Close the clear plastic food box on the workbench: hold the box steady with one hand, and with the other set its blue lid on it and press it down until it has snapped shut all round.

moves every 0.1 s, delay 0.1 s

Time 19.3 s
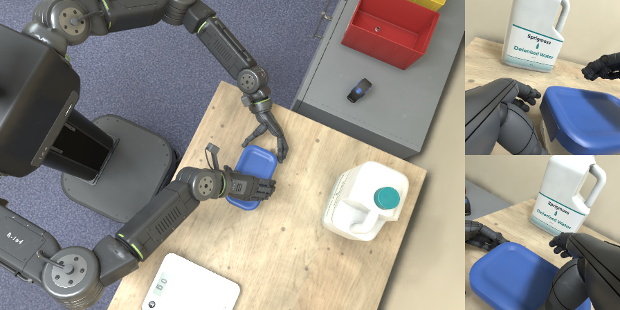C579 R514738282518593532595493469081t515474594i518605594m503604596r489604593l477598578e432676226 L526752302467549419407500537080t512519599i518406602m503407603r489409600l477411585e465724397

R459459474509506478500l499503497 L506464536t501499500i500497497r500495498l500496497
R457462473510507475500m500501500l499503497 L503460532t502498501i500497498
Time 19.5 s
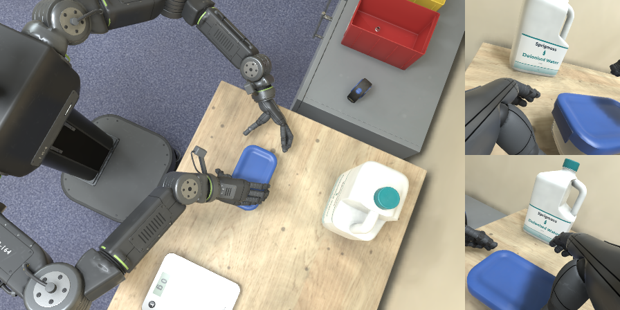C579 R509731278528590534593485465081t513474594i518605594m503604596r489605592l476599577e427673220 L528748308468549419407500537080t512521598i518405602m503403601r489403598l477407582e464722401

R461466476510506477500 L502463528i500497498
R467470480508505481500 L502469525i500497497
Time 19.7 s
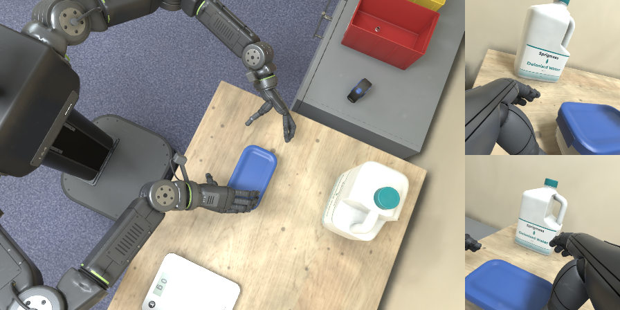C579 R503725274541583538588474461081t513474594i518605594m503605596r489606592l476600576e420674211 L528742313468549419407500537080t514519599i517405602m503402601r489402598l477405580e463718404

R478479488 L501480518t499500500i500497497
R488488493503501494500
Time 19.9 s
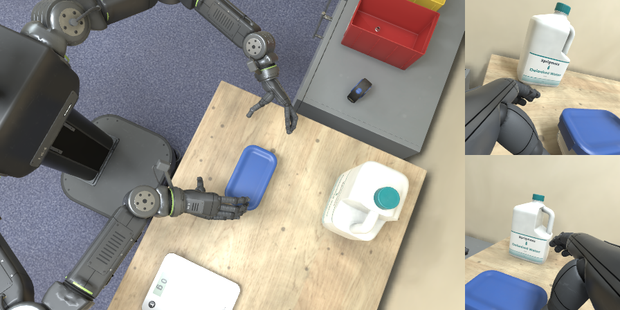C579 R498720271551577540584467457081t513474594i518605594m503605596r489606592l476601575e414677204 L529737317468549419407500537080t514519599i517405602m503402601r489401597l477405580e462715407

hold
hold
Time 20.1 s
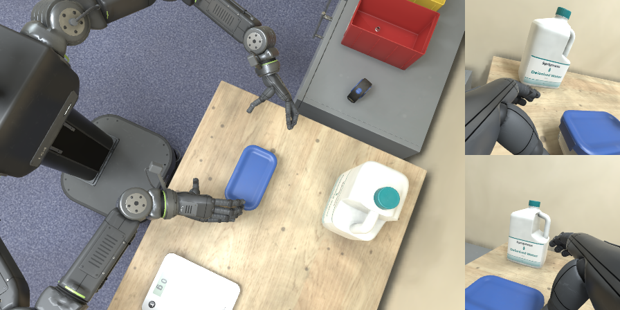C579 R496718270553575541583465456081t513474594i518605594m503605596r489606592l476601575e411678202 L529735319468549419407500537080t513519599i517405602m503402601r489401597l477405580e462714408

hold
hold
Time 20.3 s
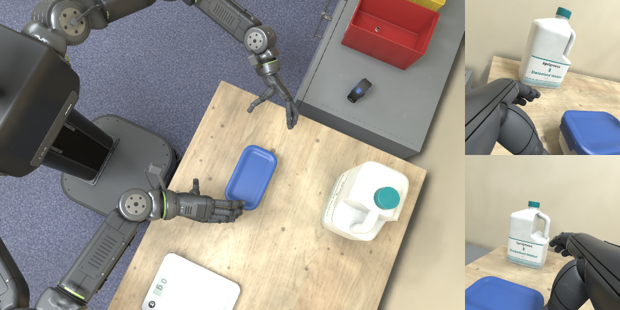C579 R497718270553574541583465456081t513474594i518605594m503605596r489606592l476601575e411678202 L529735319467549419407500537080t513519599i517405602m503402601r489401597l477405580e462714409

hold
hold
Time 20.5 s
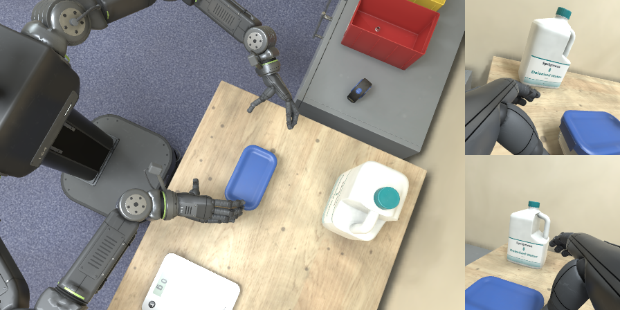C579 R497718270553574541583465456081t513474594i518605594m503605596r489606592l476601575e411678202 L529735319467549419407500537080t513519599i517405602m503402601r489401597l477405580e462714409

hold
hold
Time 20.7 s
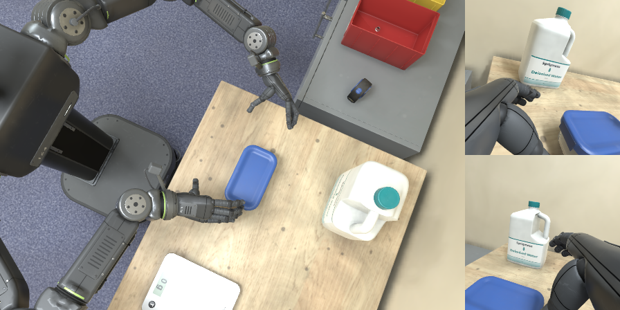C579 R496718270553574541583465456081t513474594i518605594m503605596r489606592l476601575e411678202 L529735319467549419407500537080t513519599i517405602m503402601r489401597l477405580e462714409

hold
hold
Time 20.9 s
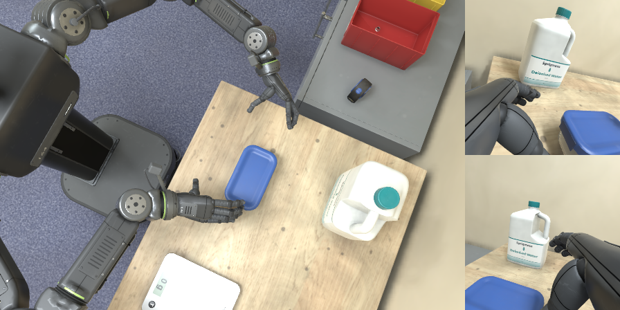C579 R497718270553574541583465456081t513474594i518605594m503605596r489606592l476601575e411678202 L529735319467549419407500537080t513519599i517405602m503402601r489401597l477405580e462714409

done
